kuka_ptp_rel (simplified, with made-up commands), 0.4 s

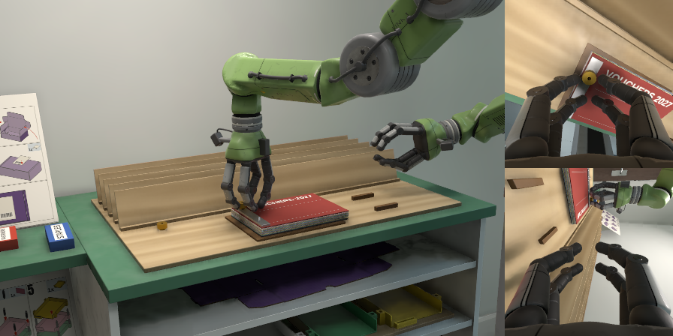R joints 14 -22 46 42 -132 101 33, 444 -37 931, 26 94 -21, 1 22 98, 19, tips 18 -17 147, 18 17 147, -18 17 147, -18 -18 147. L joints 19 -28 63 55 145 109 -117, 415 310 877, 0 0 -100, 44 -90 0, 25, tips 19 20 146, 18 -20 146, -18 -10 147, -18 12 147. Torso joints 848. Base. Camera -649 799 1257, 88 -41 -25, -43 -90 -3

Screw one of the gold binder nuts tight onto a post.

R: GRIP(19.0)
L: PTP_REL {A1 -1.99, A2 4.71, A3 -6.61, A4 3.77, A5 -1.40, A6 2.55, A7 50.03}
L: GRIP(25.7)
L: SET_thumb({thumb_x 0.0, thumb_y -2.7, thumb_z 0.0})
L: SET_index({index_x 0.0, index_y 1.7, index_z 0.0})
L: SET_middle({middle_x 0.0, middle_y -4.0, middle_z -0.1})
L: SET_ring({ring_x 0.0, ring_y 2.5, ring_z 0.0})
